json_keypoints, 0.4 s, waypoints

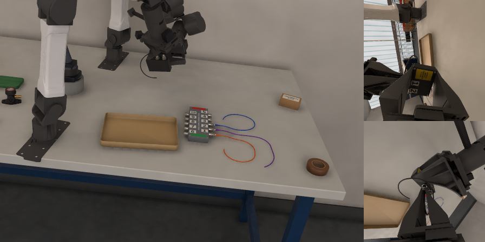R 285 26 177, 23 36 -90, 47 77 43, 8. L 268 53 125, -9 -91 -40, 21 37 -90, 49. Camera 553 -1230 693, -11 85 -51, 98 19 11
{"right": {"points": [257.7, -17.2, 285.3, 278.8, 15.4, 170.9, 291.9, 36.7, 182.7]}, "left": {"points": [278.5, 162.2, 173.1, 275.0, 65.6, 93.9, 260.4, 39.7, 156.7]}}

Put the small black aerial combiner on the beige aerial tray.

{"right": {"points": [257.3, -18.0, 284.8, 275.0, 21.6, 172.3, 295.4, 30.2, 181.1]}, "left": {"points": [278.5, 162.2, 173.1, 274.5, 64.7, 96.1, 260.9, 40.6, 154.5]}}
